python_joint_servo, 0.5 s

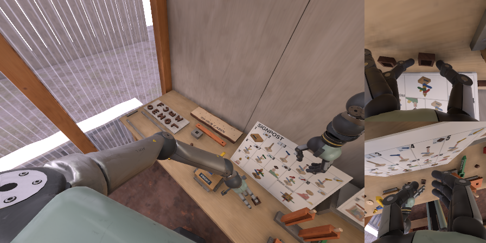R joints 109 41 -128 84 -70 15 -105, 583 -358 288, -3 -5 -100, -57 -82 6, 27, tips 0 -23 145, 23 22 146, 0 22 146, -23 22 147. L joints 56 -1 -107 65 -28 -30 6, 505 -172 21, 33 -37 -87, 70 71 -3, 46, tips 0 33 145, 23 -103 129, 0 -31 146, -23 -100 132. Torso joints 927. Base. Camera 131 27 834, 64 26 -73, 37 -93 0
right.servo_j([1.902, 0.718, -2.227, 1.458, -1.226, 0.270, -1.832])
right.gripper.move(0.027)
right.move_thumb(0.000, -0.023, 0.145)
right.move_index(0.023, 0.022, 0.146)
right.move_middle(0.000, 0.022, 0.146)
right.move_ring(-0.023, 0.022, 0.147)
left.servo_j([0.983, -0.021, -1.873, 1.143, -0.486, -0.517, 0.106])
left.gripper.move(0.046)
left.move_thumb(0.000, 0.033, 0.145)
left.move_index(0.023, -0.103, 0.129)
left.move_middle(0.000, -0.031, 0.146)
left.move_ring(-0.023, -0.100, 0.132)
torso.move(0.927)
base.move(0.000, 0.000, 0.000)

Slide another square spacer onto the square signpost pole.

right.move_middle(0.000, 0.022, 0.147)
right.move_ring(-0.023, 0.022, 0.146)
left.servo_j([0.984, -0.018, -1.872, 1.147, -0.486, -0.518, 0.106])
left.gripper.move(0.028)
left.move_thumb(0.000, 0.022, 0.145)
left.move_middle(0.000, -0.021, 0.146)
left.move_ring(-0.023, -0.103, 0.128)
